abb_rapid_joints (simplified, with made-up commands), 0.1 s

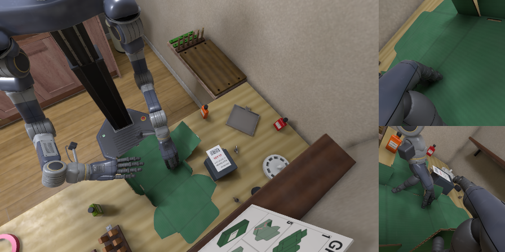R joints 29 29 -37 87 68 -78 -57, 496 -47 140, 11 36 -93, 28 88 38, 96, tips 16 21 106, 27 143 96, 4 153 102, -18 145 98, -38 123 85. L joints 15 9 -23 93 2 -62 2, 507 149 13, 3 0 -100, -99 13 -3, 96, tips 14 14 122, 21 -100 126, 4 -108 123, -12 -104 122, -28 -102 104. Torso joints 658. Base. Camera 755 65 953, -34 27 -90, 49 87 7
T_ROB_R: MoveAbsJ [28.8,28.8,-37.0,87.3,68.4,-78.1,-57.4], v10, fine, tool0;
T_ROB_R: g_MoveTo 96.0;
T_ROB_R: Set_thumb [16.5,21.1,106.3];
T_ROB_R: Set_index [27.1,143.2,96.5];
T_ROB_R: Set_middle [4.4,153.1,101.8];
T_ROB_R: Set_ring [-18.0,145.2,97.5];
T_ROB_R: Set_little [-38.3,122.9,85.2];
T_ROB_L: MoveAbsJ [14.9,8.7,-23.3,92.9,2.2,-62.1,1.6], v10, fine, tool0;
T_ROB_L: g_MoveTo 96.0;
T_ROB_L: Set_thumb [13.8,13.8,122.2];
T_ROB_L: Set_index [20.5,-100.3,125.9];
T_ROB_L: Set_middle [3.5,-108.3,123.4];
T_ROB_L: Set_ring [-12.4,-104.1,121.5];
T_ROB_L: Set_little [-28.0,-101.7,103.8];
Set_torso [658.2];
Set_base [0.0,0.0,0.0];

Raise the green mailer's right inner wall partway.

T_ROB_R: MoveAbsJ [32.7,31.4,-34.4,83.6,71.7,-83.1,-62.1], v300, fine, tool0;
T_ROB_R: Set_thumb [16.2,21.8,106.4];
T_ROB_R: Set_index [26.7,142.8,97.2];
T_ROB_R: Set_middle [4.4,153.0,102.5];
T_ROB_L: MoveAbsJ [15.1,7.8,-23.2,89.7,2.7,-60.1,0.7], v200, fine, tool0;
T_ROB_L: g_MoveTo 88.1;
T_ROB_L: Set_thumb [14.8,2.5,125.3];
T_ROB_L: Set_index [20.5,-99.5,125.9];
T_ROB_L: Set_middle [4.5,-101.6,125.6];
T_ROB_L: Set_ring [-12.3,-104.3,121.5];
T_ROB_L: Set_little [-28.3,-103.3,103.5];
Set_torso [656.8];
